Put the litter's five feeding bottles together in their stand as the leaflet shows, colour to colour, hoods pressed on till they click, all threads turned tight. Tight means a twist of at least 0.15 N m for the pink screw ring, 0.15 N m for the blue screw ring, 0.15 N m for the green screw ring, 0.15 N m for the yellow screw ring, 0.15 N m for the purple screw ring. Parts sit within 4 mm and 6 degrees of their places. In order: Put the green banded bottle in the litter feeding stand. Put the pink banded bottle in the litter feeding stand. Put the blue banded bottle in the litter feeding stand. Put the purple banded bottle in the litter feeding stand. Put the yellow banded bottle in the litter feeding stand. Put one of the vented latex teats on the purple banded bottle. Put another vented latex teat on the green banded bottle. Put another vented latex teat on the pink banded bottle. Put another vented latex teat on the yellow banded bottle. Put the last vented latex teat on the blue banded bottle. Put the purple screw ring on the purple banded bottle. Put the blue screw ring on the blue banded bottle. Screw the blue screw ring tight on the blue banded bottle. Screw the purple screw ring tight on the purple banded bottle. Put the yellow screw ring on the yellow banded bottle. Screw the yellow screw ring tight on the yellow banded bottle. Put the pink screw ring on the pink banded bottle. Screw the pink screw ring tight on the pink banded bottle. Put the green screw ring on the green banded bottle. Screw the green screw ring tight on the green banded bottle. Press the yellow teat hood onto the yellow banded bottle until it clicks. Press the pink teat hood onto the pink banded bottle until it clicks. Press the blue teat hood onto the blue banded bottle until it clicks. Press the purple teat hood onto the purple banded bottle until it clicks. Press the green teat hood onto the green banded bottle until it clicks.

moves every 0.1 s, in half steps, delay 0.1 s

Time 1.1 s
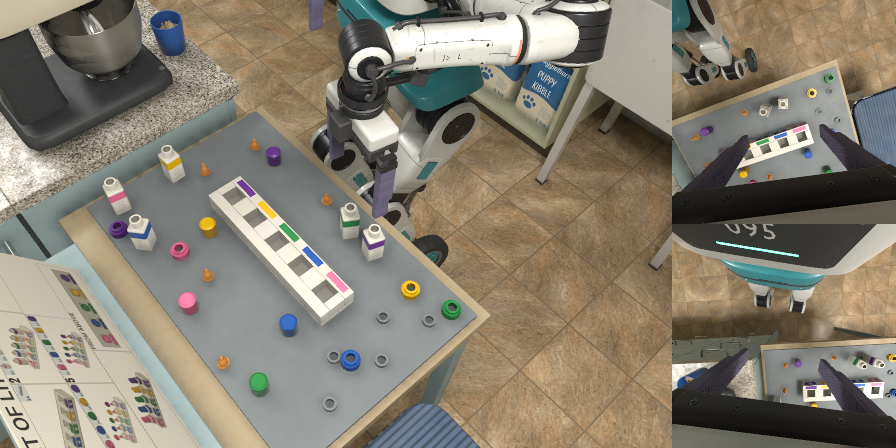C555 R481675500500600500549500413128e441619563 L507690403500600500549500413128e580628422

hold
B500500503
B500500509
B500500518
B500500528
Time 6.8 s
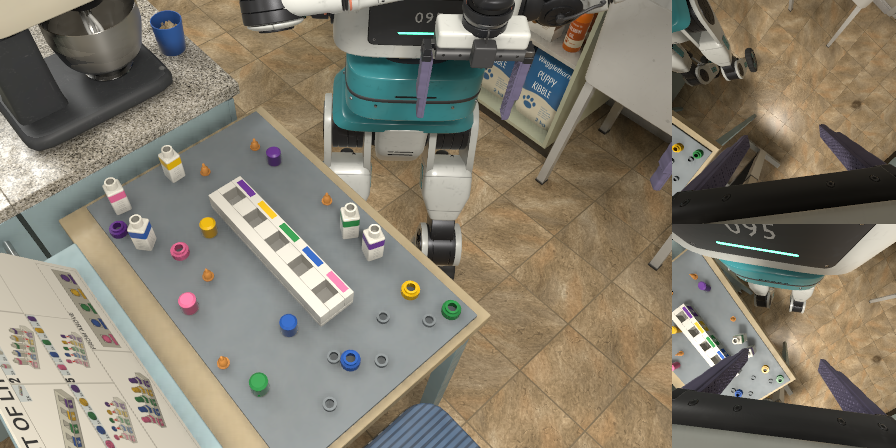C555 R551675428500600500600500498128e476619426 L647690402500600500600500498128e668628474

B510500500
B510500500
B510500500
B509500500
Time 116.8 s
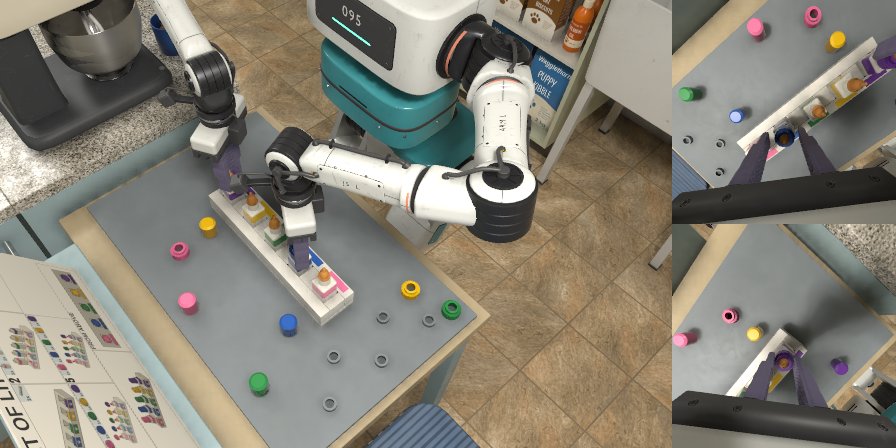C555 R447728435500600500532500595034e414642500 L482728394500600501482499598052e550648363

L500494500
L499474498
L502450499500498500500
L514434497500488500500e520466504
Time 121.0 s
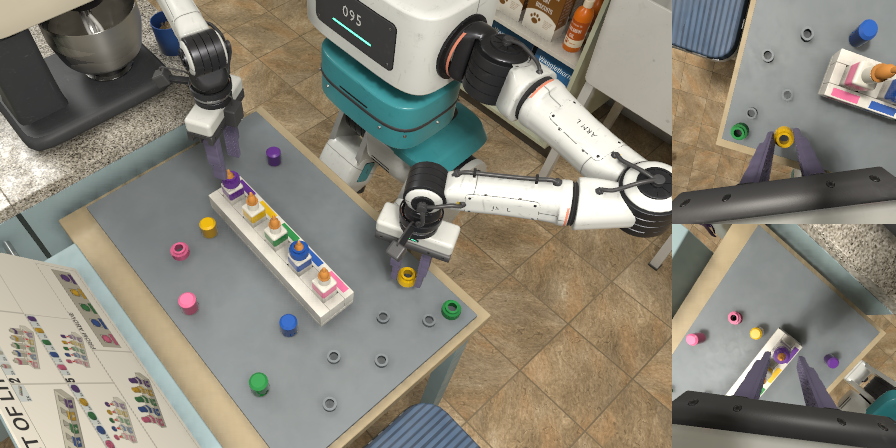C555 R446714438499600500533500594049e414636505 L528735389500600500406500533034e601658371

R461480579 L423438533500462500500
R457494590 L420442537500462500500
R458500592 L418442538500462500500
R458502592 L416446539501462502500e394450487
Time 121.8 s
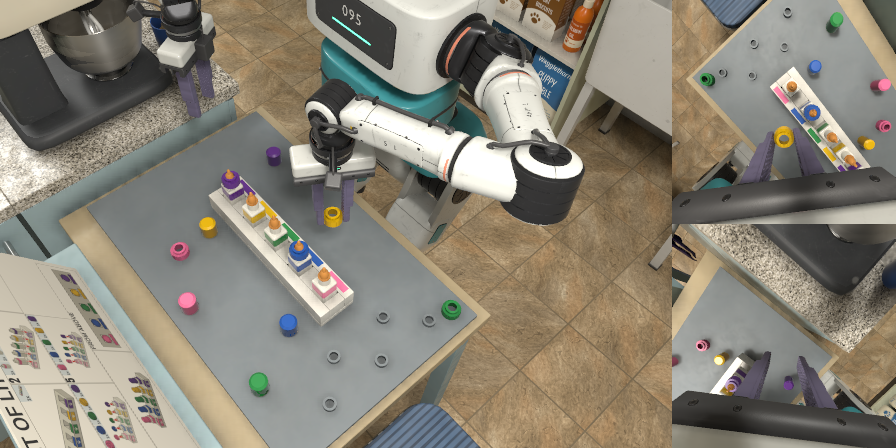C555 R430711473500600499533501594049e411639546 L492714406500600500403500477034e554638365

L403496543501462502500e395482527
L404500545501462502500e399486534
L406502544501464502500e404492540
L405508542501464502500e409502542
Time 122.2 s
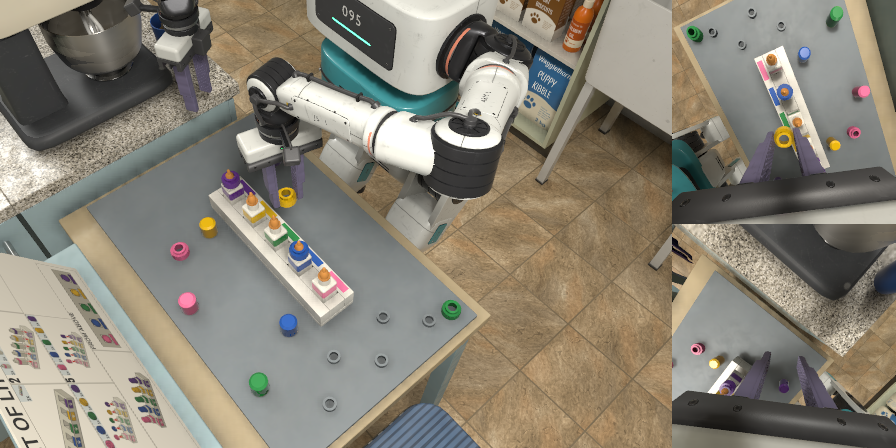C555 R429711474500600500533500595049e411640547 L471713416501600500413501450034e531635373

L412518539499464503500e420508541
L445540525499474503500e447514528
L479554508499488503500
L496542497501496502500
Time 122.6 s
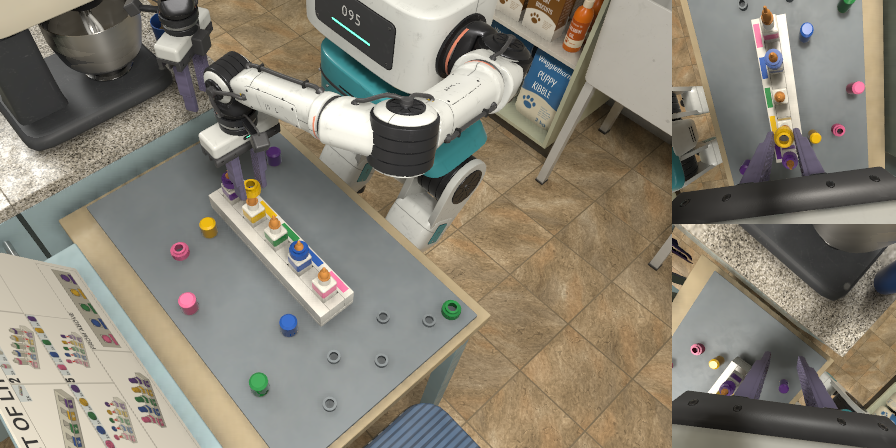C555 R429711475500600500533500594049e411640547 L459721422500600500424500434034e519638379

L501520497
L499506498
hold
hold
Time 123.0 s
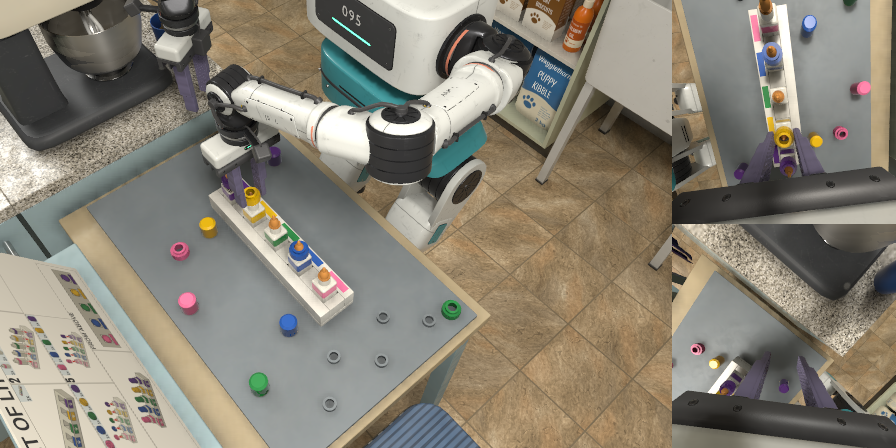C555 R429711474500600500533500594049e411640547 L458723422500600500425500434034e518640379

hold
L502504499
L502506499
L502506499
L500506500
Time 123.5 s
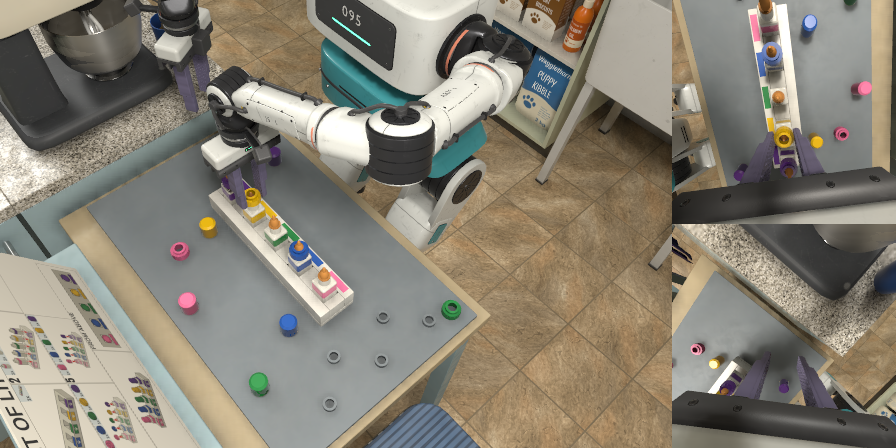C555 R429711474500600500533500594049e411640547 L459724421500600500425500434034e518640379

L500508500
L500508500
L500510500
L500510500500506500500
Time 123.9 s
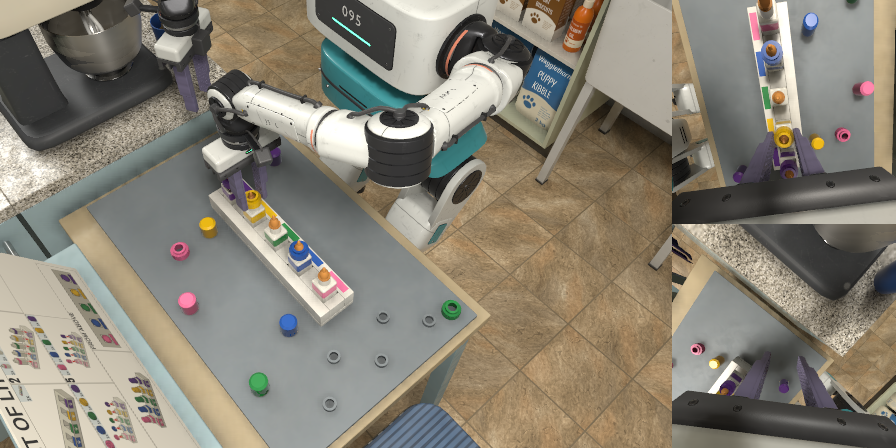C555 R429711474500600500533500594049e411640547 L459726421500600500425500434034e518641379

L500508500500534500500
L500506500500568500500e499508498
L500506500500592500500
L500506500500604500500
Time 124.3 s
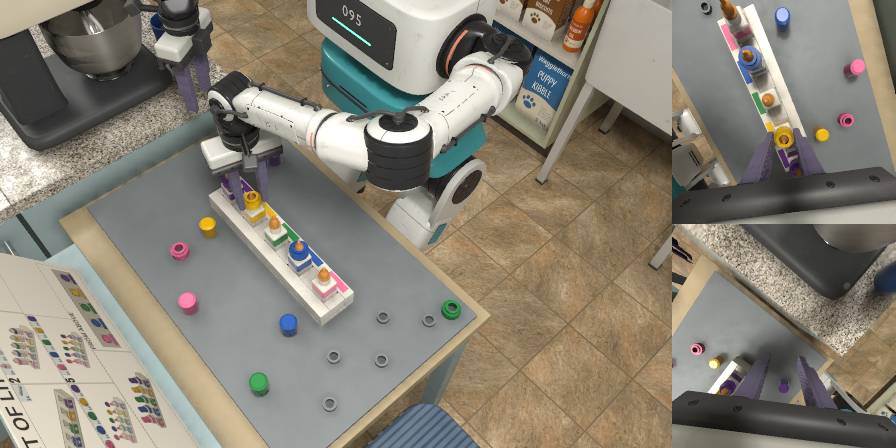C555 R429711474500600500533500594049e411640547 L459726422500600500404500473034e518643378

L500506500500610500500e502514495
L500506500500612500500
L500506500500612500500
L500506500500612500500e501510497
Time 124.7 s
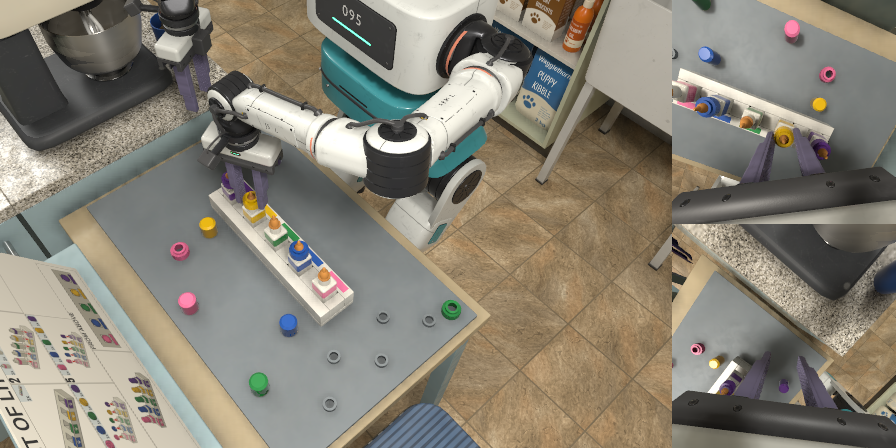C555 R429711474500600500533500594049e411640547 L459726422500600500421500561034e518646377

L500506500501612502500
L500506500500612500500
L500506500502612499500e499512498
L500506500502610499500
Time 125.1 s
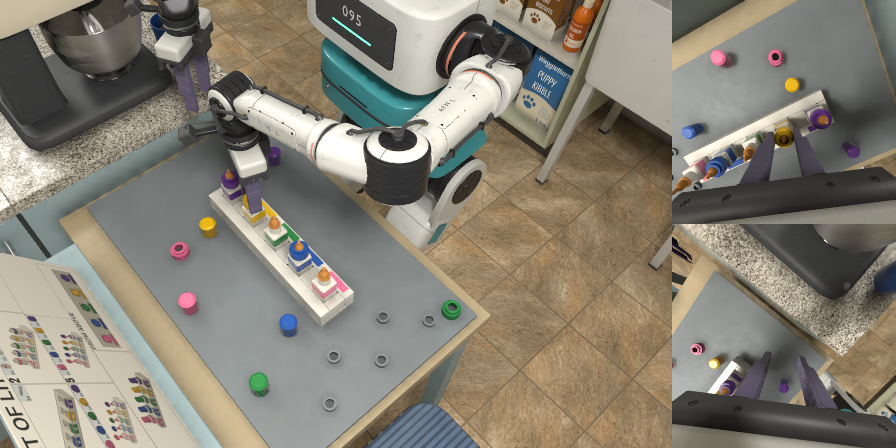C555 R429711474500600500533500594049e411640547 L459727422500600500481500598034e518648377

L500506500500600500500
L500506500500584500500
L500506500500552500500e500500500
hold
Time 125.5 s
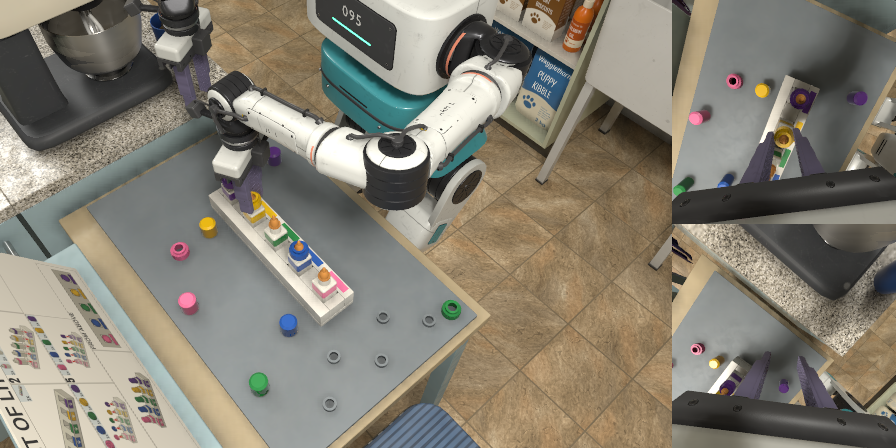C555 R429711474500600500533500594049e411640547 L459727422500600500539500592034e518649377

hold
hold
L502504499500500500510
hold
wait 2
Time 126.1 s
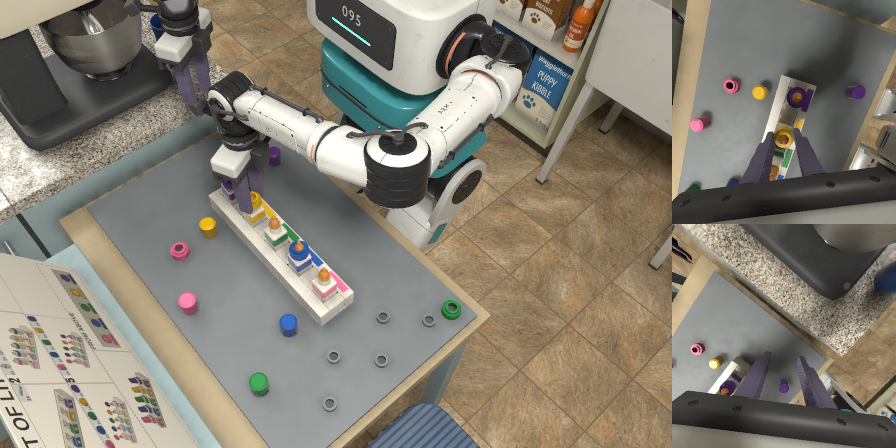C555 R429711474500600500533500594049e411640547 L459727421500600500540500591044e518649377

hold
hold
L498500501500488500500
L498500501500466500500
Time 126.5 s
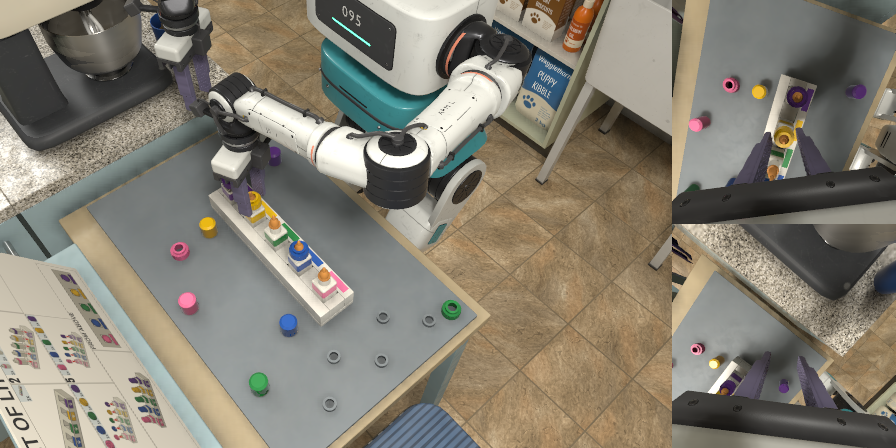C555 R429711474500600500533500594049e411640547 L459727421500600500537500593044e518649377

L501500502500440500500
L501498502500412500500
L500498500500396500500e501486502
L499498498500392500500
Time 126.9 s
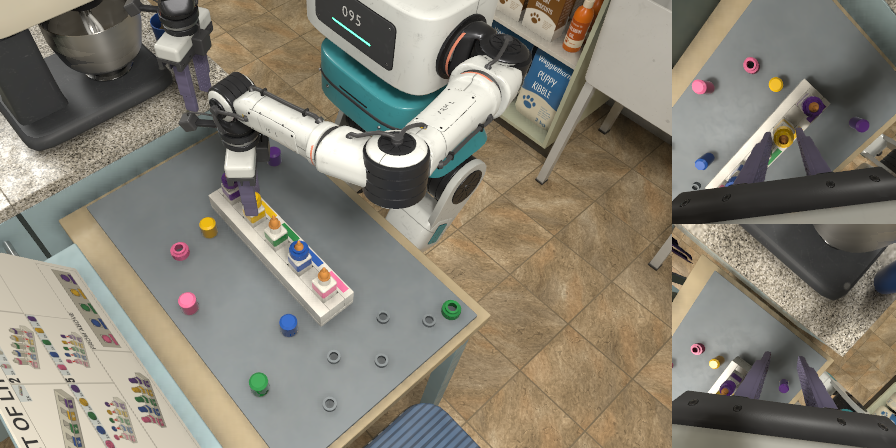C555 R429711474500600500533500594049e411640547 L459727422500600500468500595044e518648377

L500500500500392500500
L500500500500392500500e501490502
L500498500500392500500
L500498500500392500500e498484505
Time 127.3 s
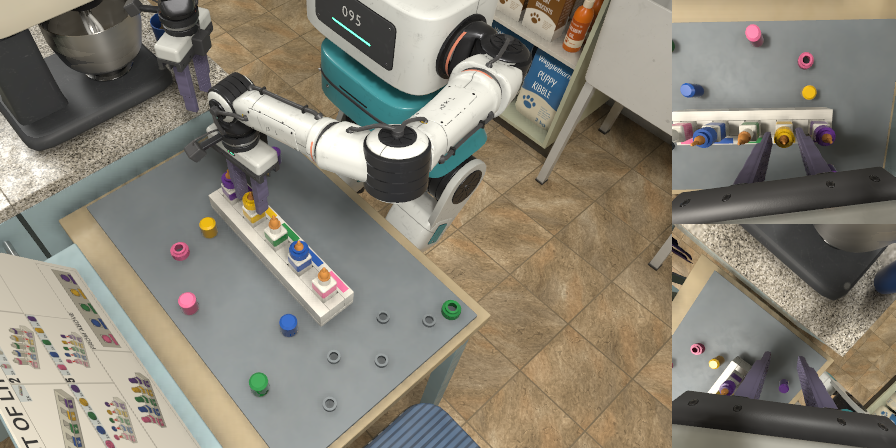C555 R429711474500600500533500594049e411640547 L459727422500600500414500550044e518646377

L500500500500390500500
L500498500500390500500
L500500500500392500500e498484505
L500500500500392500500
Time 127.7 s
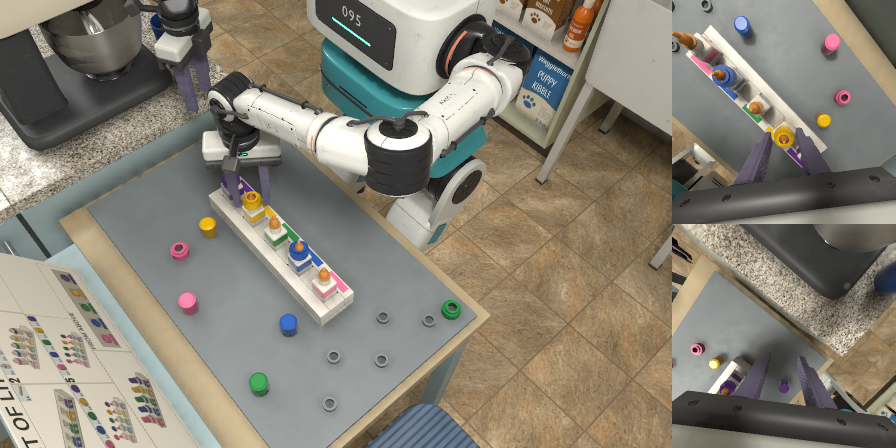C555 R429711474500600500533500594049e411640547 L459727422500600500404500471044e518643378

L500498500500392500500
L502500499500392500500e498488505
L500500500499390498500
L500500500500390500500e499482507
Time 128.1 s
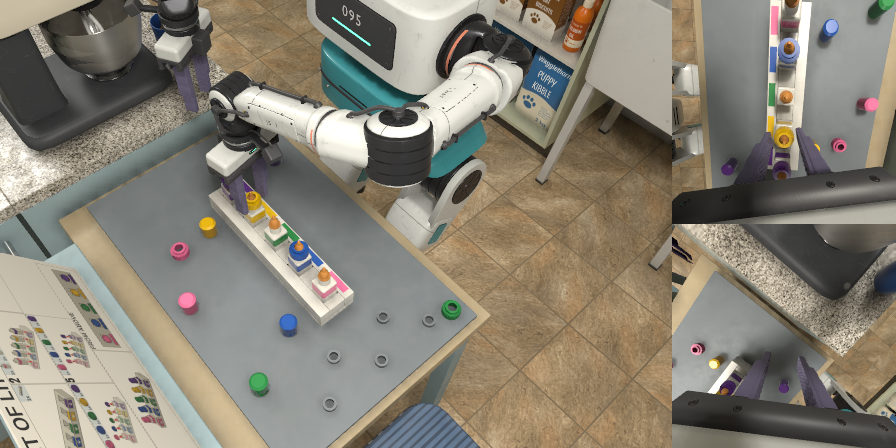C555 R429711474500600500533500594049e411640547 L459726422500600500456500410044e518640379

L500500500500392500500
L500500500502392499500e498478510
L500500500500392500500
L500498500500392500500
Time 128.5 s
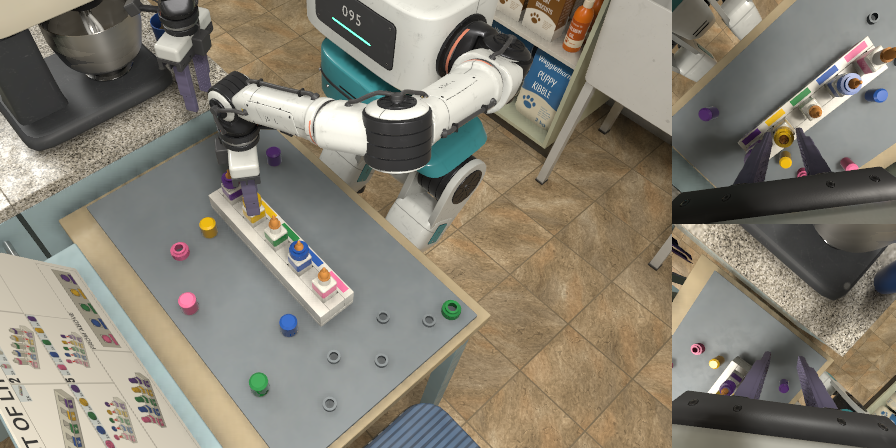C555 R429711474500600500533500594049e411639547 L459727422500600500536500407044e517635381

L500500500500392500500e500482509
L500500500500390500500
L500500500500390500500e499478512
L500500500500392500500
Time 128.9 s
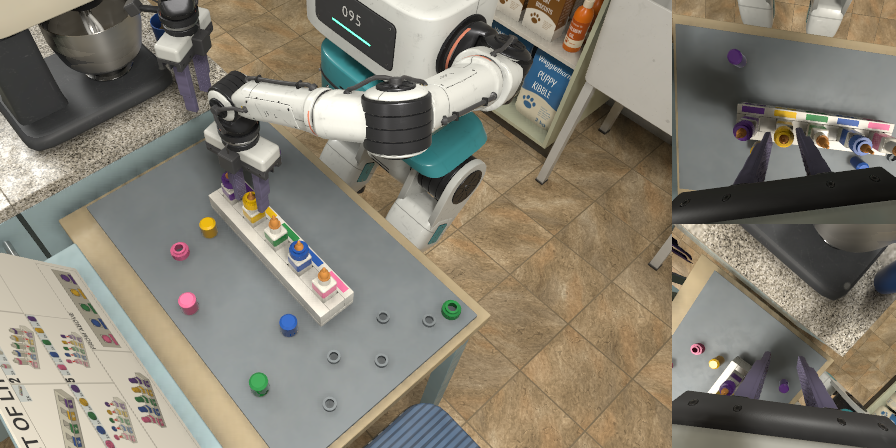C555 R429711474500600500533500594049e411640547 L459727422500600500593500463044e517631384

L500500500500404500500
L500500500500426500500e499482512
L500500500501454502500
L500500500500480500500
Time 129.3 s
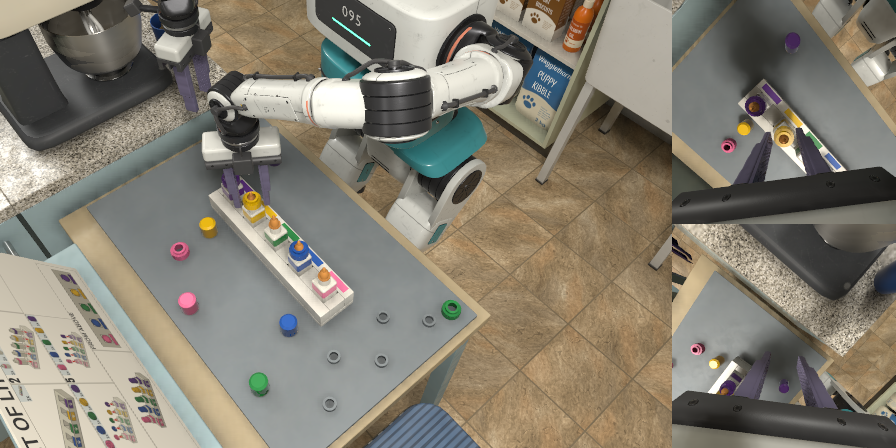C555 R429711474500600500533500594049e411640547 L459727422500600500598500519044e517627386

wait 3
L500500500500500500460
L500500500500500500460
L500500500500500500460
hold
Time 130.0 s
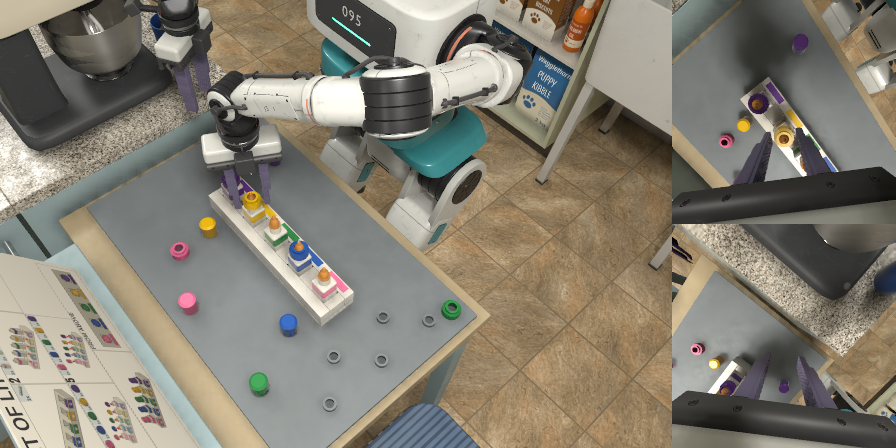C555 R429711474500600500533500594049e411640547 L459727422500600500598500521044e517627386

hold
L500500500500500500490
L500500500500512500490
L500500500500534500490
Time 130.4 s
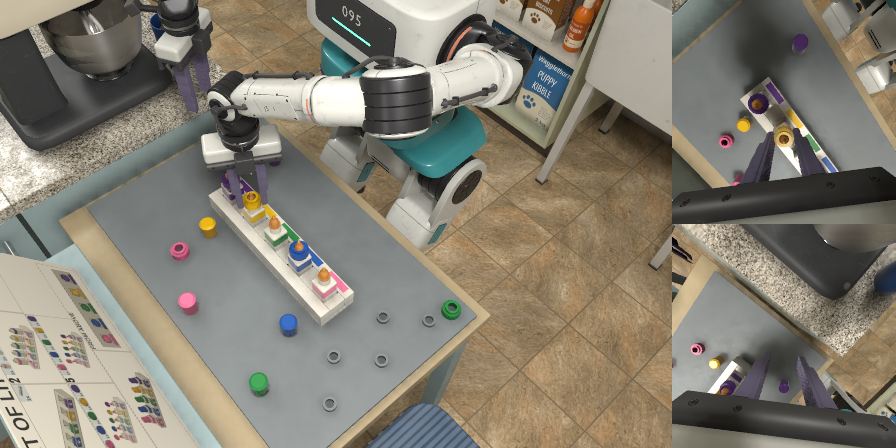C555 R429711474500600500533500594049e411640547 L459727422500600500598500520034e517628386

L500500500500562500500
L500500500500588500500e503516488
L500500500500604500500
L500500500500608500500e503520488
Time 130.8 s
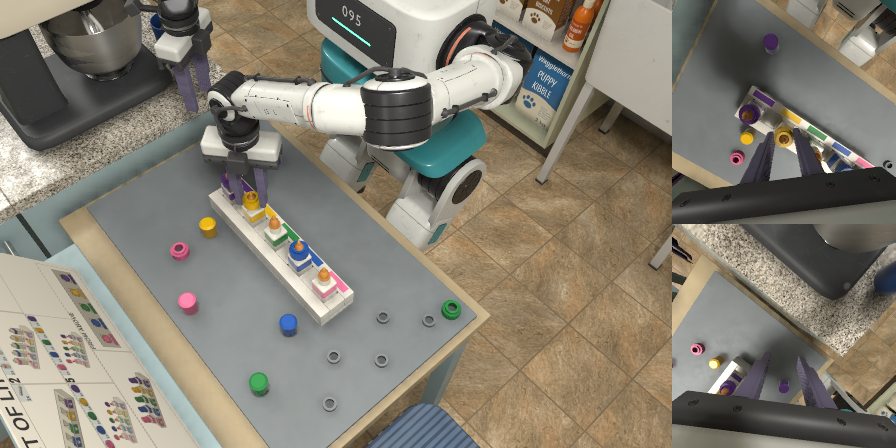C555 R429711474500600500533500594049e411639547 L459726422500600500595500468034e517632383

L500502500500608500500
L500502500500608500500e502520490
L500500500500608500500
L500500500500610500500e502520490
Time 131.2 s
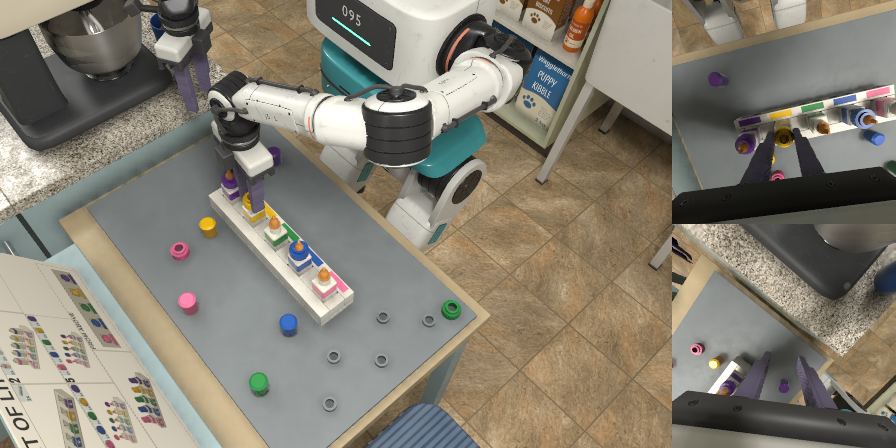C555 R429711474500600500533500594049e411640547 L459727422500600500532500405034e518636381

L500500500500610500500
L500500500500608500500e500512496
L500502500500608500500
L500500500500608500500
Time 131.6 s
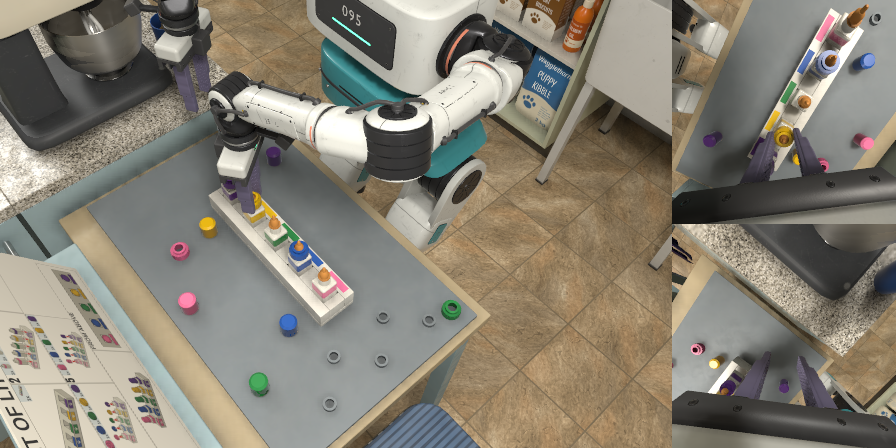C555 R429711474500600500533500594049e411640547 L459727422500600500461500408034e518640379

L502500499500610500500e500514496
L502500499500610500500
L500502500500608500500
L500502500500608500500e499510498
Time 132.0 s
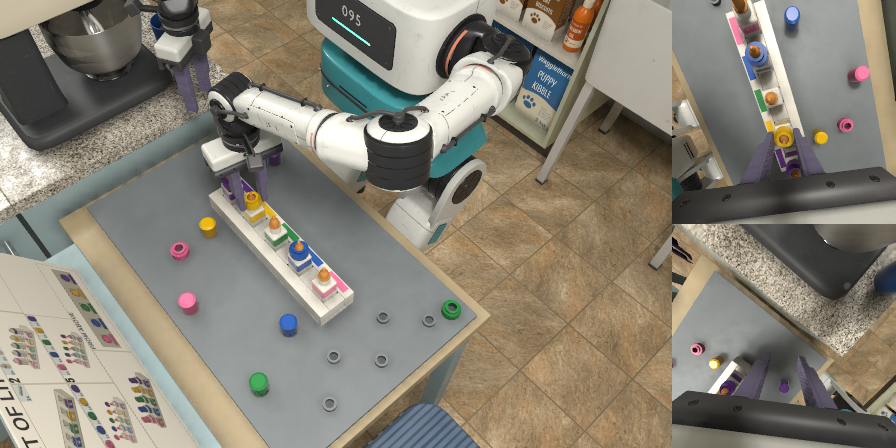C555 R429711474500600500533500594049e411640547 L459727422500600500406500466034e518644378

L502500499500608500500
L502500499498610501500
L502502499498610501500e497512499
L500502500499608498500
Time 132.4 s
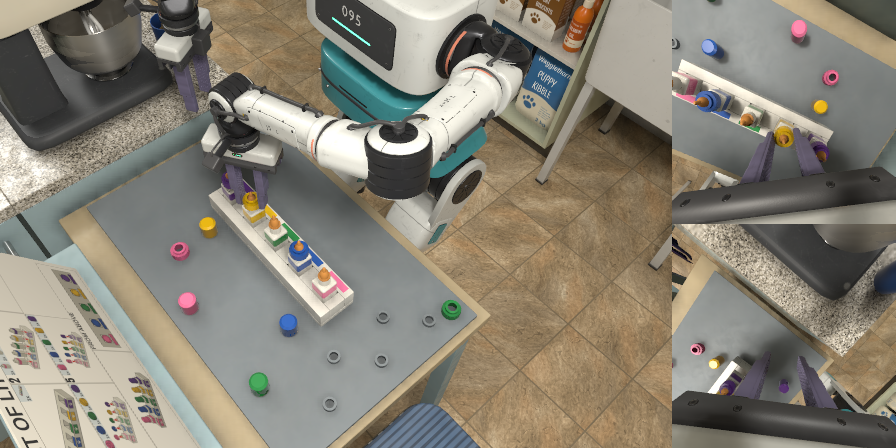C555 R429711474500600500533500594049e411640547 L459727422499600500411499546034e518646377

L500500500499608498500
L500500500500608500500e501508497
L502500499500610500500
L502502499500610500500
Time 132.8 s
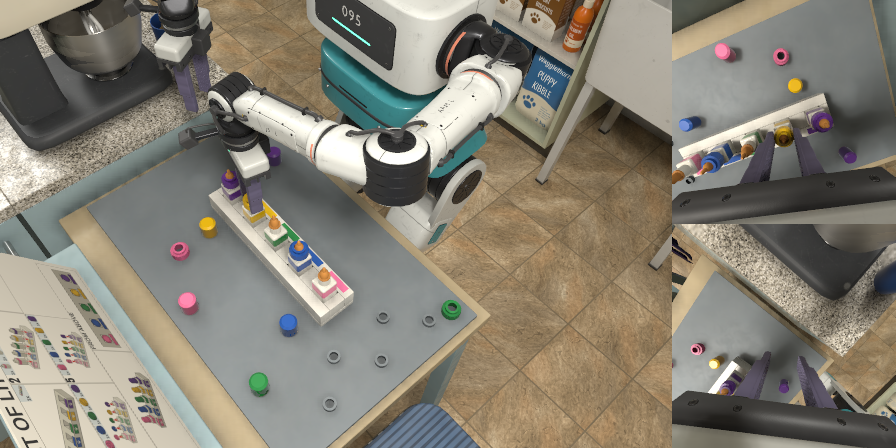C555 R429711474500600500533500594049e411639547 L459727422500600500483500599034e518649377

L502502499500596500500e498504501
L500500500500574500500
L500500500500548500500
hold
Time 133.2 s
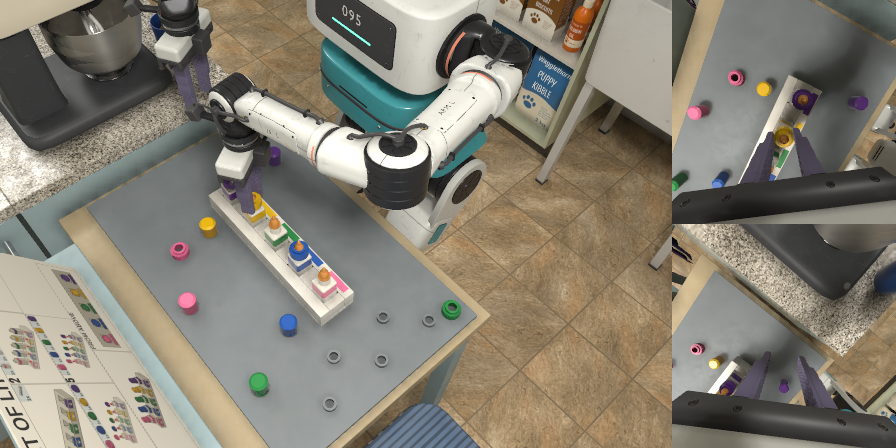C555 R429711474500600500533500594049e411640547 L459727422500600500536500593034e518650376

L500500500500504500500
hold
hold
L500500500500500500510
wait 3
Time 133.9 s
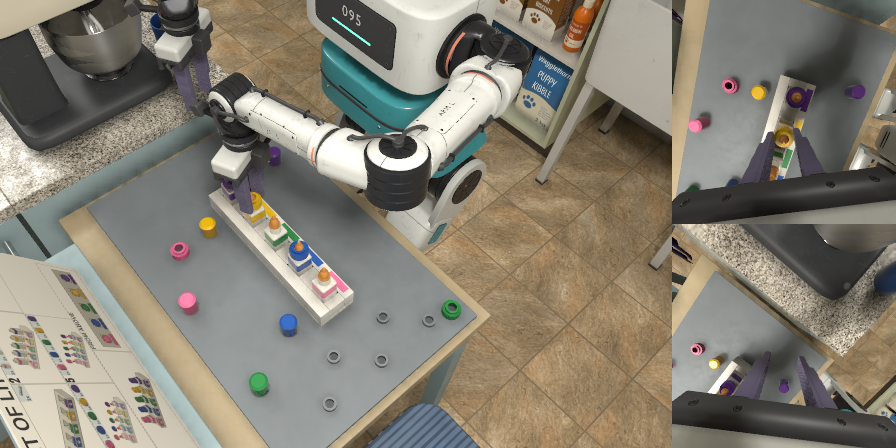C555 R429711474500600500533500594049e411639547 L459727422500600500541500591042e518650376

hold
hold
L500500500500488500500
L500500500500466500500
L500500500500438500500
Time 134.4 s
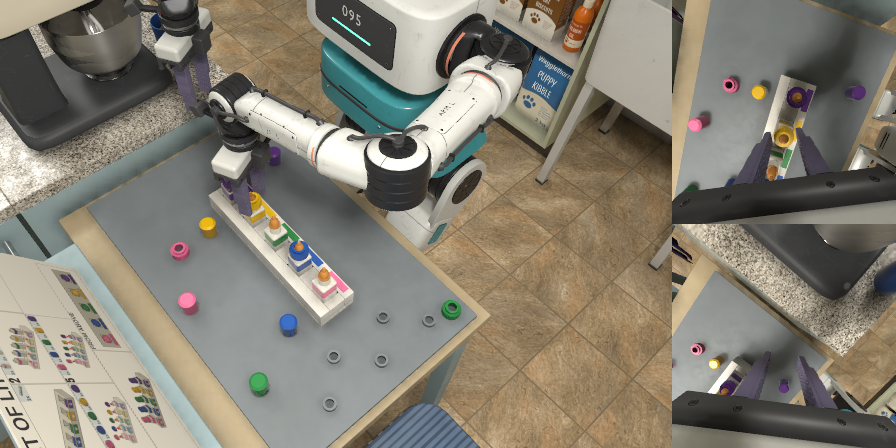C555 R429711474500600500533500594049e411639547 L459727422500600500530500595044e518650376

L500500500500412500500e499490503
L499500498500398500500
L500500500500392500500e499488503
L500500500500390500500
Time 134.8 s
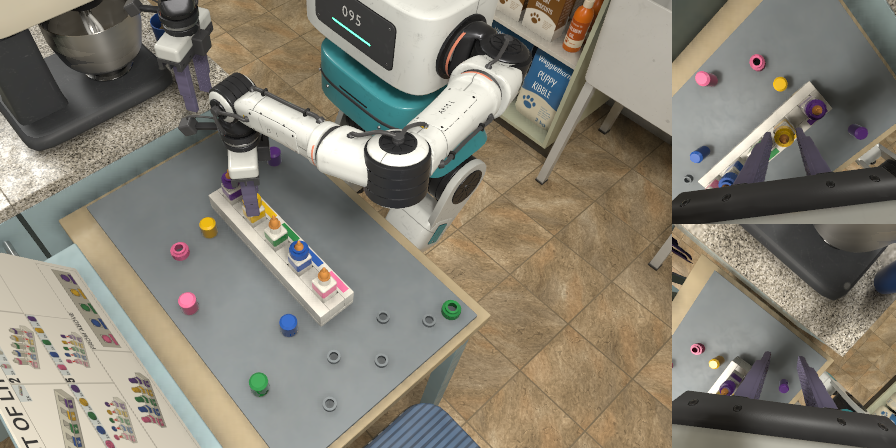C555 R429711474500600500533500594049e411639547 L459727422500600500468500595044e518648377

L500500500500392500500e499490503
L500500500500392500500
L500500500500392500500e496486506
L501500502500392500500
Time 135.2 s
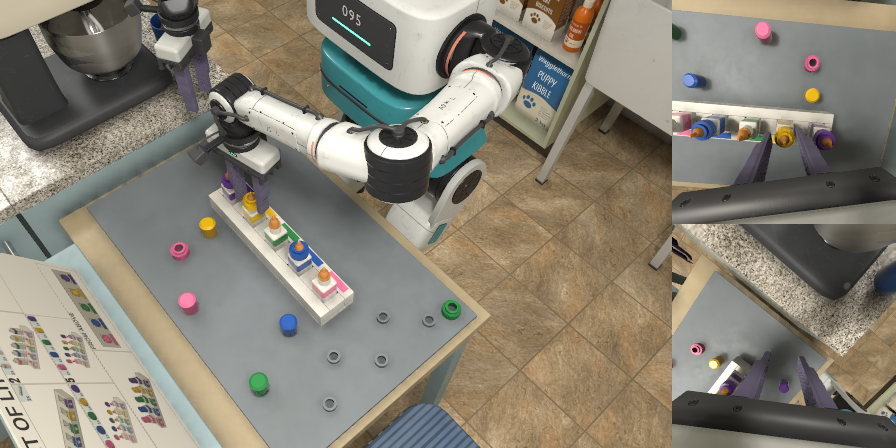C555 R429711474500600500533500594049e411640547 L459727422500600500409500541044e518645377

L500498500500392500500
L500500500500392500500e498486505
L500500500500390500500
L500500500502390499500e498484505
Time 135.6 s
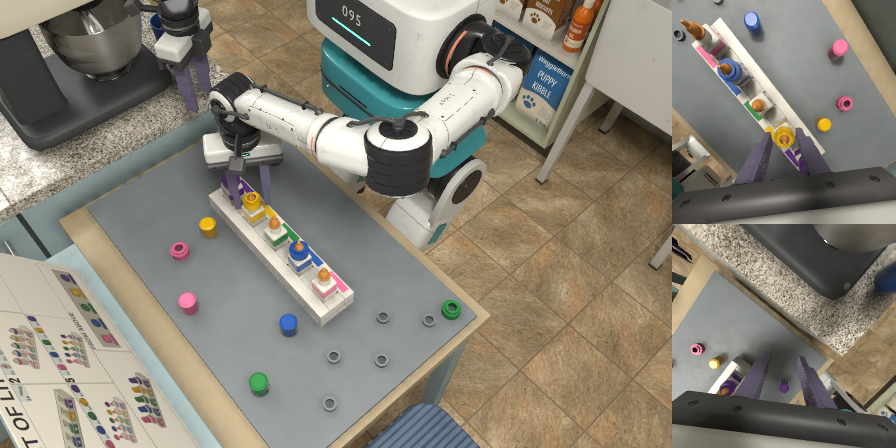C555 R429711474500600500533500594049e411640547 L459727422500600500408499462044e518643378

L500500500502392499500
L500500500500392500500
L500500500500392500500e499484507
L500500500500392500500
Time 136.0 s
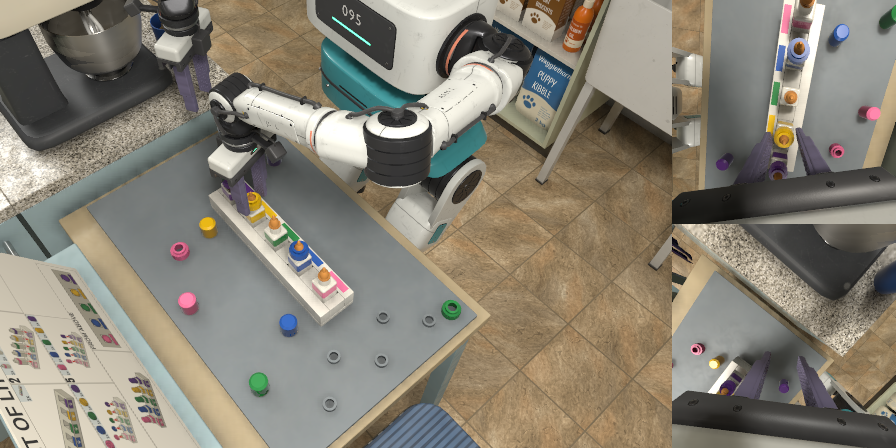C555 R429711474500600500533500594049e411640547 L459727422500600500475500403044e518639379

L500500500500392500500e497482508
L500500500500390500500
L500500500500390500500e498480510
L500500500502392499500
